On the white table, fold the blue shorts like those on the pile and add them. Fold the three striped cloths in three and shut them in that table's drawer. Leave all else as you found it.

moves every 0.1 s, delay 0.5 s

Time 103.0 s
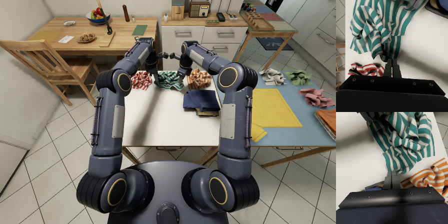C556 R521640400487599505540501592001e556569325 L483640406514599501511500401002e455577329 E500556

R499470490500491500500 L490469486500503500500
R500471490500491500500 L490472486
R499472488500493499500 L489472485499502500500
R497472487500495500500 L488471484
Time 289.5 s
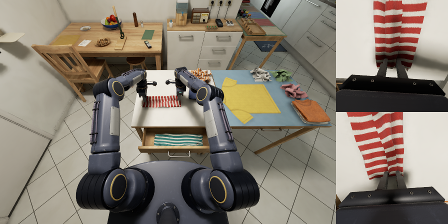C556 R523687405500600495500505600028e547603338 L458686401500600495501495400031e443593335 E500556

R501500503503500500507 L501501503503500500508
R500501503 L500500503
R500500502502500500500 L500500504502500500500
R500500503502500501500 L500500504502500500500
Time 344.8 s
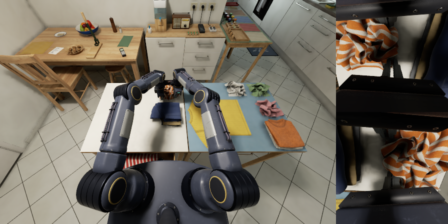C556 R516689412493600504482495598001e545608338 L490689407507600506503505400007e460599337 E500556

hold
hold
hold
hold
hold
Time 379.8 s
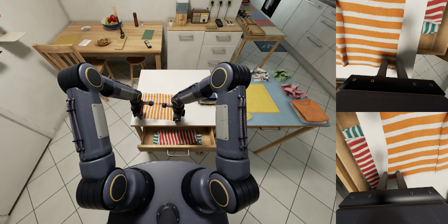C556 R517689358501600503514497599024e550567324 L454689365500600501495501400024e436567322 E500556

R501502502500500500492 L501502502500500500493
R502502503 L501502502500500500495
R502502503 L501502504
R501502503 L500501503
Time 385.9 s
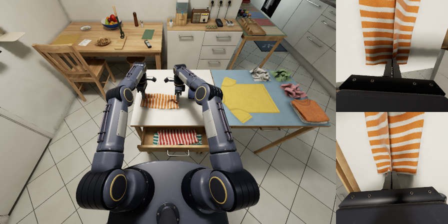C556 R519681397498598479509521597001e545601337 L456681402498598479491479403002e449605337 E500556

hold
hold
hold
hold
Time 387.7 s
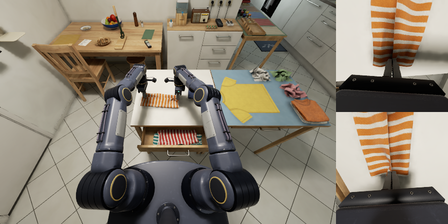C556 R520683402499599487509513599001e544604337 L457683408499600491491491401002e448604337 E500556

R501504503504500499500 L500504504504500500500
R501502503503500500500 L500502504505500500500
R501501501502500500500 L500501502
hold
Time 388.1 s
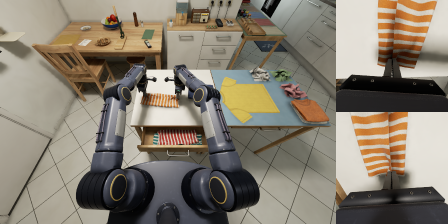C556 R520683405499600491509509599001e544604337 L457683411500600498491498400002e448603337 E500556

hold
hold
hold
hold
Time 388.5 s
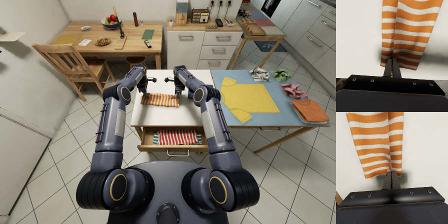C556 R520685407499600496509504600001e544604337 L457685414500600503491503400002e447602337 E500556

L500499499
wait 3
R500499500501500500510 L500499500501500500510
R500500502503500500516 L501499502503500499516
R501500503504500500500 L501499503504500499500
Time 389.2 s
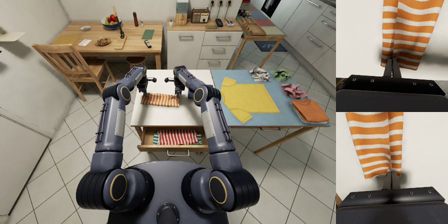C556 R520685407499600496509504600001e544604337 L457685414500600504491504400002e447602337 E500556

R501500504503500500525 L500499504504500500524
R501499505503500499500 L500499504503500500500
R501500505504500499500 L501500505503500500504
R501499507505500500500 L501499506504500499500
R502499509505500500500 L501498508505500500500
R502499512506500499500 L501497509505500500500
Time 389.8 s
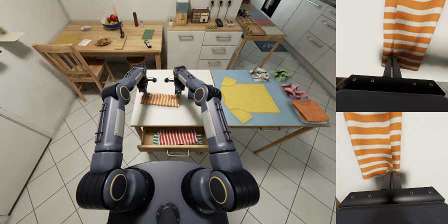C556 R520685408500600499509501600012e545603337 L457685415501600507491507401008e446601337 E500556

R501499512506500499504 L502498509505500500503
R501498510506500500500 L501497508505500499500
R501497507505500500507 L501496506505500499503
R501492503 L500492501
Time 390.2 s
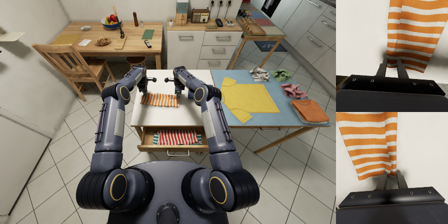C556 R520685411500600505509495600026e544603337 L458685418501599511491511401027e446602337 E500556

R500487500501500500503 L500488498500500500503
R500483498500500500500 L500485496
R499483497499500500500 L500485496
R499488497 L500490497
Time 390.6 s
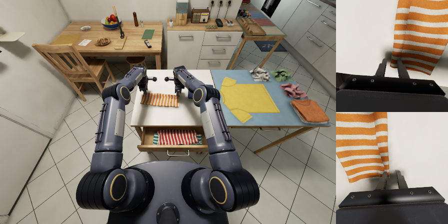C556 R521685416501599512508488599026e544604337 L458684422502598518491518402030e447602337 E500556

hold
L500499498
hold
hold
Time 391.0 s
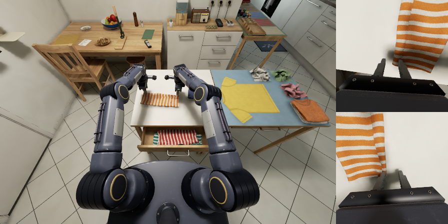C556 R521681418501599515508485599036e544601337 L458681422502598520492520402036e446599336 E500556

R501499495499507501503 L499499496498493500503
R501498493499515502505 L499498494497486499505
R501498491499519502500 L500498492497482498500
R500497490498519502507 L499497491497482498507
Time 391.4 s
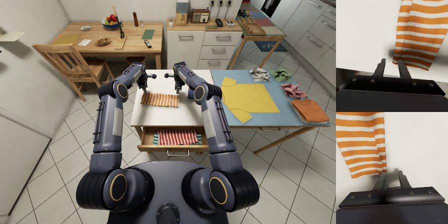C556 R521678417501599514508486599036e544600337 L458678422502598519492520402036e446597336 E500556

R500497489498519502500 L498497490497482498500
R500497488498519502500 L499497490497482498500
R500497487498518502500 L499497490497483498500
R500497488498518502504 L499497490497483499505
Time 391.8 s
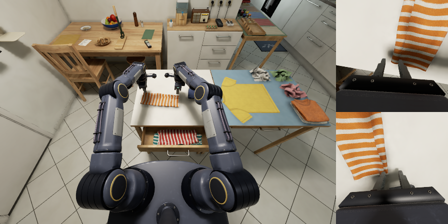C556 R521678416501599513518487598036e544599336 L458678421501598517501517402036e446597336 E500556

R501498489499519502500 L498497490497482499500
R500498489499519502503 L499498490497482498500
R500498489498518502500 L498498490497482498500
R499499489498518502500 L498499491497483498503
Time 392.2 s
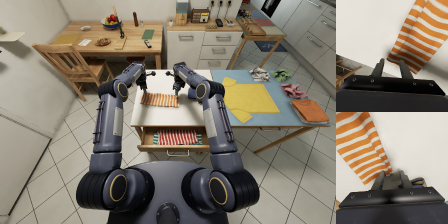C556 R521677412501600510544491589043e545595336 L457677418500599513527513404043e446594335 E500556

R500499490498518502500 L499499492498483498500
R500500491499519502500 L498500492498482498500
R500501491498519502500 L498501492498482499500
R501502491498518501504 L498502493498482499503
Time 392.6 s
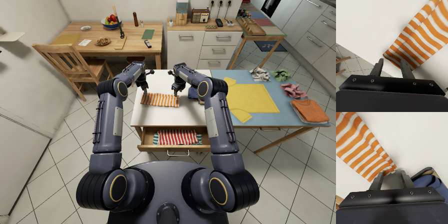C556 R521677408501600507566494574050e546590335 L456677414500600509550508414048e447592335 E500556

R501503491499518501500 L499503493498483499500
R500504491499519501505 L498504493498482498500
R500504491499519502500 L498505493498482498500
R500505492498519502500 L498505494498482499503
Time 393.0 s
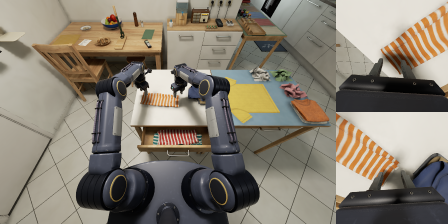C556 R520677405500600505584498554050e546587334 L456677411501600506570504429051e446591334 E500556

R500505493498518502500 L499505494498483499500
R500506494499518501503 L500505495498483498500
R501505496499518501500 L499505496498482498500
R500505497499517502500 L500505497498483499500
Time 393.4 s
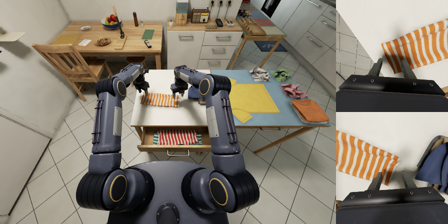C556 R520678402499600503595500531055e546585333 L455678409501600503586500448054e446590334 E500556

R500506498499512501500 L500506498499489499500
R500507498 L501506498
R500507499 L500507498
R501508499 L501508499
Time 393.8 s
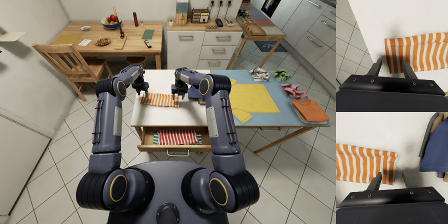C556 R520681399497600501600503504058e545584333 L454681407503600500596497472057e446591335 E500556

R501507499 L500507499
R500506499 L500505499
L500502499
hold
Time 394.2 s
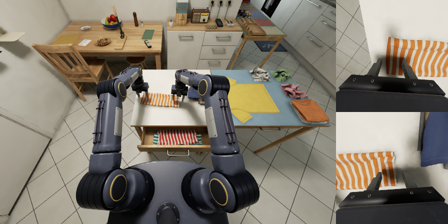C556 R520683398496600500599504487058e544586333 L454683407505600499599495488057e446593335 E500556

R501499499
hold
hold
R500501499 L500501498
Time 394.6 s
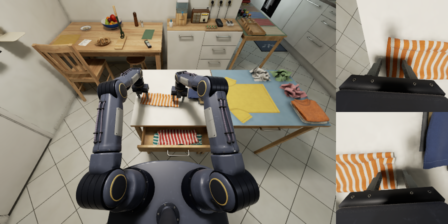C556 R520687399496600500599504488058e544588334 L454686407505600499599495488057e446595336 E500556

R500502499 L500502498
R500503499 L500503498
R500502499 L501502499
R500502499 L501502499
R500502499 L501502499
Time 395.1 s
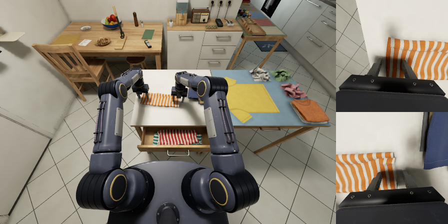C556 R520687399496600500599504488058e544588334 L454687407505600499599495488057e446595336 E500556

R501503499 L500503498
R501503499500500500494 L500503498500500500496
R500503498 L500503498
R500504498
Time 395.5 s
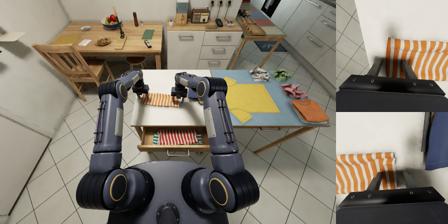C556 R520688399496600500599504488058e544589334 L454688407505600499599495488057e446596336 E500556

L501503498
R500503498500500500494 L501503498499500500494
R499503499 L502503498
R499503499500500500494 L504503498500500499493
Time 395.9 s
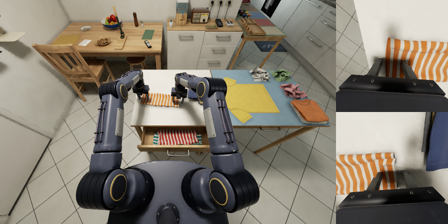C556 R520689399496600501599504488058e544590335 L454689407505600500599495487056e446596336 E500556

R497503499500500501500 L505502498
R498502498500500501495 L504502498500500499494
R497503498 L505502498
R497503498500500500494 L504502498500500499495
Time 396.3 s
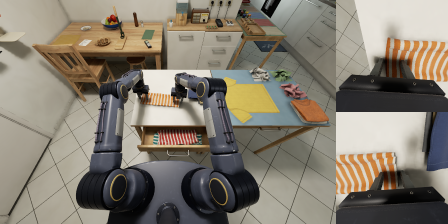C556 R520689399496600501599504488047e544590335 L454689407504600499599496488048e446597337 E500556

R496502499 L505502498
R497502499500500501494 L504502498499500499494
R496503498 L505502497499500499500
R497503498500500501495 L503502497500500499494
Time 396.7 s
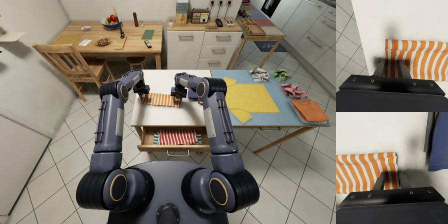C556 R519689399494600501599506488037e544590335 L455689407505600499599495488036e446597336 E500556

R496502498500500501500 L504502497500500499500
R497502498500500502494 L503502498500500498494
R496503498 L504502498499500498500
R497503498500500502493 L503502498499500498493
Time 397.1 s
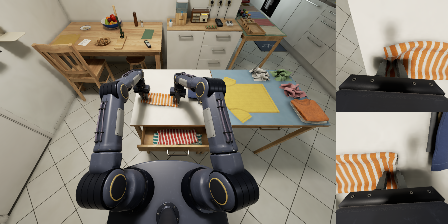C556 R518689399493600501599507487025e544590335 L457689407507600499599493488026e447597336 E500556

R496502498500499503493 L504502498500500498493
R496503498500499503495 L504502498500500497494
R495502499500500502495 L505502497500500498494
R494502499500500501495 L505502497500500499495
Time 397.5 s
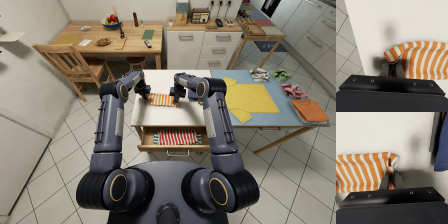C556 R516689400491600502599509487014e544590335 L458689407509600499599491488014e446597336 E500556

L504502498500500500495
L503502498499500500495
hold
R499503497
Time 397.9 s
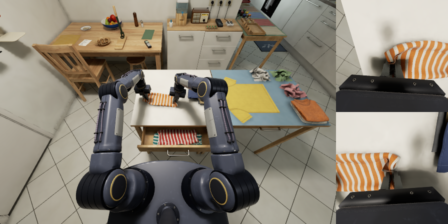C556 R515689400488599502599512488009e545590335 L459689406512599498598488488010e445597336 E500556

hold
hold
L500501498
R499502497
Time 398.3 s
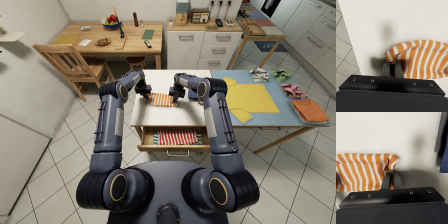C556 R514689400487599502598513488008e545591335 L461689406513599498598487488010e446597336 E500556

hold
R499500497 L500499498
R500498497 L501497497
R500495496499500499500 L501494496
R501491494 L501490495501500500500
R502487493500499500500 L500487493501499500500
R504484493500499500500 L501484492
R504483493 L501483491
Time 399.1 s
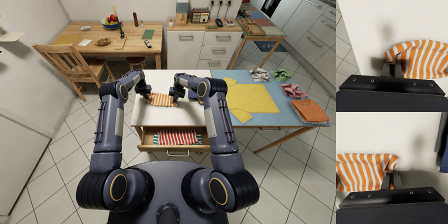C556 R514689400487599502598513488008e545590335 L461689406513599498598487488009e446597336 E500556

R504483492 L502483491
R504484492 L501484491
R504486493500499500500 L501486492500499500500
R503489495 L500489494
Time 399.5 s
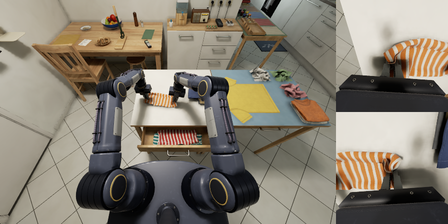C556 R514686398488599501599512488008e545587334 L461686404513599498598487488009e445592335 E500556

L500493496
R500497498
hold
hold
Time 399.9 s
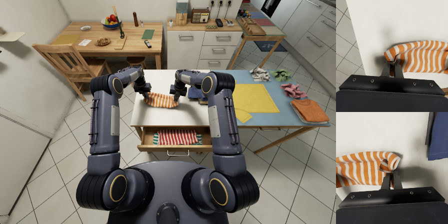C556 R516679395488599501599512489008e547580331 L461679401513599499599487489009e444585332 E500556

hold
hold
hold
hold
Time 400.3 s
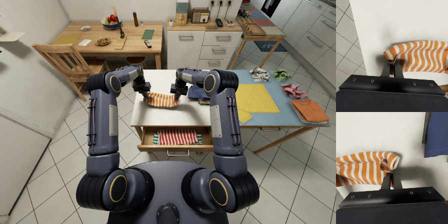C556 R517676394488599501599512489008e548578330 L461676400513599499599487489009e444582331 E500556

R500500500
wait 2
R501499498
R503498495 L502498495
R505496489500499500500 L505496488501499501500
R508494483 L508494481501498501500
R511492478500498500500 L509493476
R513492476 L510493474499499500500
